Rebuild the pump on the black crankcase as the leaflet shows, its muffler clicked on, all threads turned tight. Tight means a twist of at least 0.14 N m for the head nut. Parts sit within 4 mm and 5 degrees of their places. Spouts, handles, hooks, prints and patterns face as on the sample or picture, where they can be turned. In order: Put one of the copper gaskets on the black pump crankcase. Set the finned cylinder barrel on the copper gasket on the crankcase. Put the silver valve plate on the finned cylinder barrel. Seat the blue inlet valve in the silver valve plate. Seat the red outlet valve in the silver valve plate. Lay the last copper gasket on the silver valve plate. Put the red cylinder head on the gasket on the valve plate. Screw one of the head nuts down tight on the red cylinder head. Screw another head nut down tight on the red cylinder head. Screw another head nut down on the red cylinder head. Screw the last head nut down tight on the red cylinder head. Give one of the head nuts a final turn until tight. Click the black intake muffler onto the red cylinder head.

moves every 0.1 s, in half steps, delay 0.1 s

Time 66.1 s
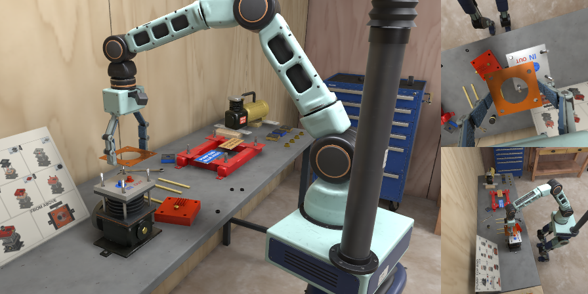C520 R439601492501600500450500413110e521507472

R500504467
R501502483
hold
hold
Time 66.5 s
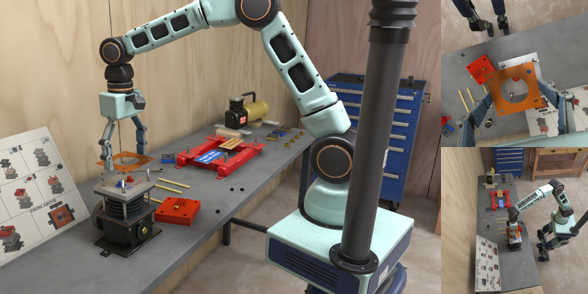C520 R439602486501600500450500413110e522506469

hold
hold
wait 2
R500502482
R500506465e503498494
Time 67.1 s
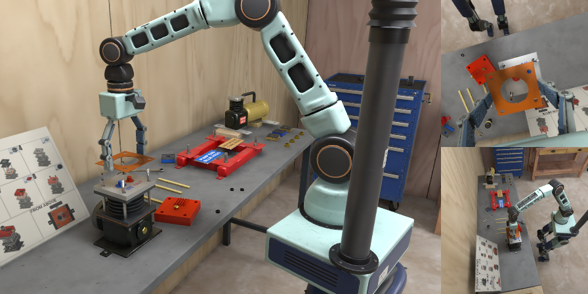C520 R439602485501600499450500413110e522506469

R501506459
R502508469
R501512483
R500516494
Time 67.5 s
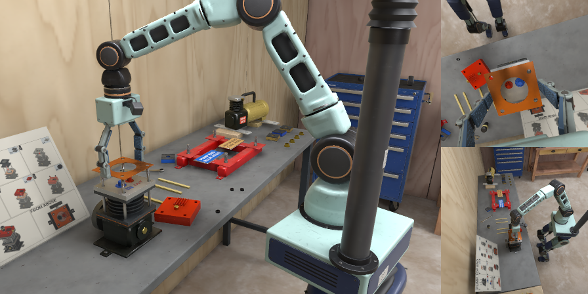C520 R440604478501600500451500413110e522505467

R500520500
R501524501
R501530501
R501532501
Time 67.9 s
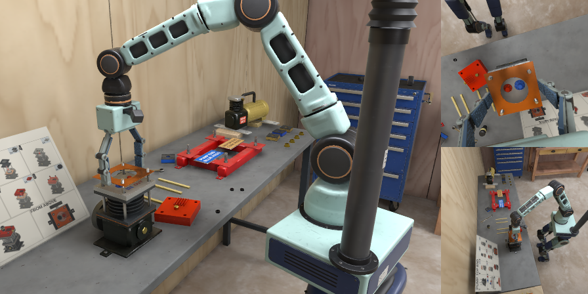C520 R440609478501600500450500413110e521506468

R500528500
R500518500
R501508499
hold
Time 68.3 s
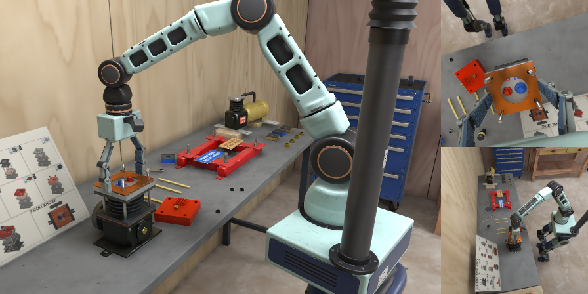C520 R440613478501600500450500413110e519507468

hold
R500504500500500500513
hold
hold
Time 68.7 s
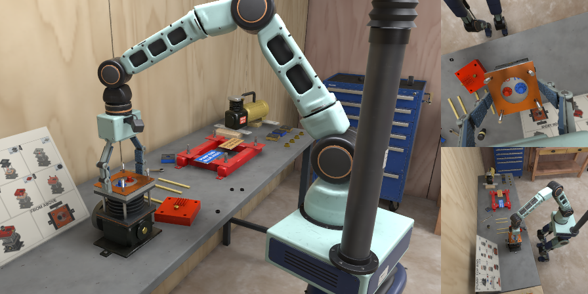C520 R440614478501600500450501413116e519507468

hold
R501500499
hold
hold
hold
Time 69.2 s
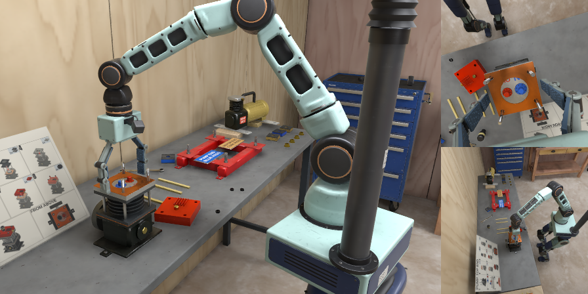C520 R440614478501600500450500413123e519507468

R500478500
R501454501
R509438510500506500500
R519440521500516500500
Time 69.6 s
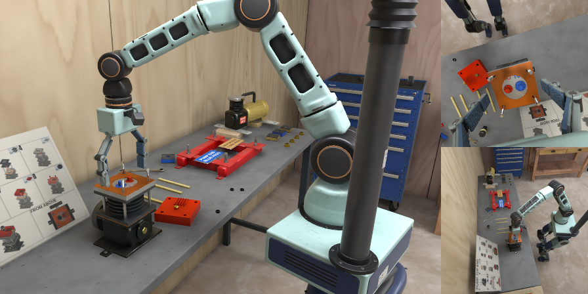C520 R440608478501600500450500413123e521506468

R532462536500526500500
R544488546500532500500
R547500552499538499500
R548500553500538500500
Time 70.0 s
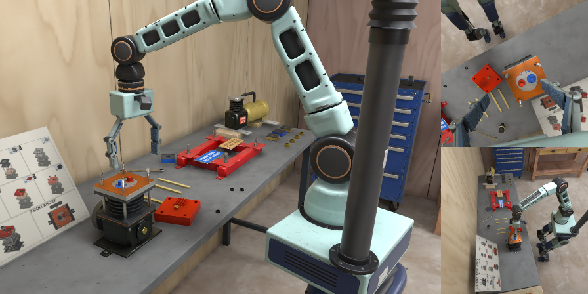C520 R448601486500600500433500425123e528502467

R548500551500536500500
R548502551500538500500
R542514546500538500500
R535530539500536500500
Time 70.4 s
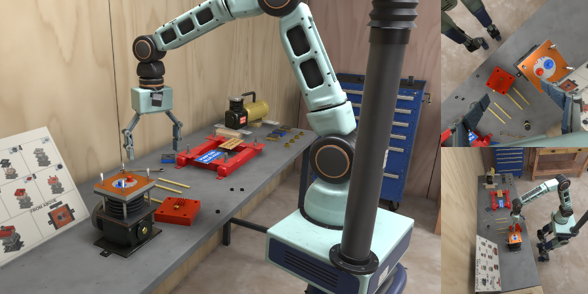C520 R458601497500600500415500448123e534499467

R527546530501536499500
R521558524501538499497
R517564519500538500497
R519562521500536500497
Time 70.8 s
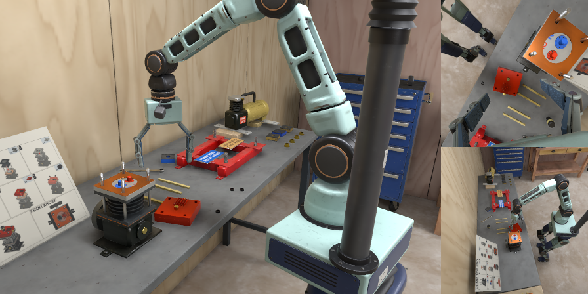C520 R463612504500600500404500473122e533500469

R520564519500536500500
R520564519500538500500
R517564519501536501500
R516562518501534501500
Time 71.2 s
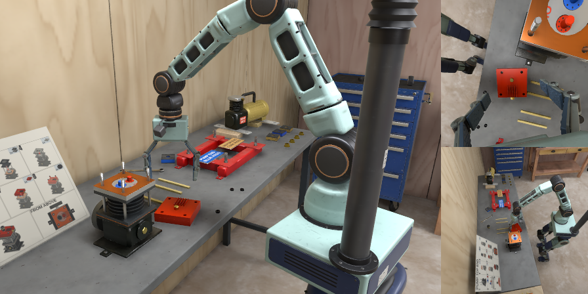C520 R468626508500600499400500501120e529503472

R515562516500530500500
R511558512500522500500
R507546507
R501530501501504501500
